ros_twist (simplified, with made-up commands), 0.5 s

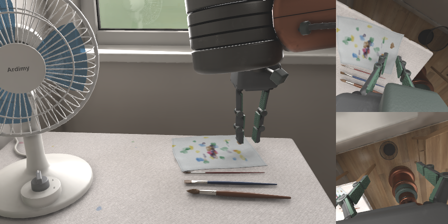R 605 33 260, 0 0 -100, 0 -100 0, 138. L 399 523 43, 0 0 -100, 19 -98 0, 28. Camera -321 668 395, 92 7 -38, 7 -100 0

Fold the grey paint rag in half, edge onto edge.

right_twist: {linear: {x: 0.000, y: 0.000, z: 0.000}, angular: {x: 0.00, y: 0.00, z: 0.00}}
right_gripper: {position: 0.138}
left_twist: {linear: {x: -0.001, y: 0.000, z: -0.038}, angular: {x: 0.00, y: 0.00, z: 0.00}}
left_gripper: {position: 0.028}
